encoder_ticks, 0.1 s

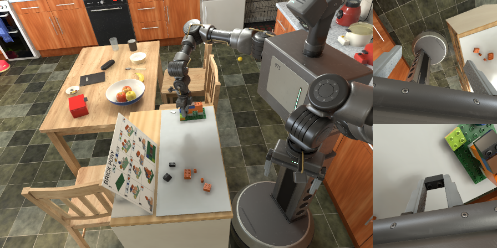R joints 88 61 -112 113 -68 -10 1, 422 -412 123, 1 0 -100, -66 -76 0, 30. L joints 153 51 -121 135 -80 41 -154, 351 339 462, 0 0 -100, 64 -77 0, 110. Torso joints 880. Base. Camera 701 633 1078, -19 -70 -69, -94 33 -8
3049,2738,778,3329,1271,1935,2061,30,3792,2631,676,3580,1138,2518,298,110,880,0,0,2048

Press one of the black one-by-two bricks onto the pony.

3072,2831,773,3389,1252,1932,1919,1,3792,2631,676,3581,1138,2519,299,110,880,0,0,2048
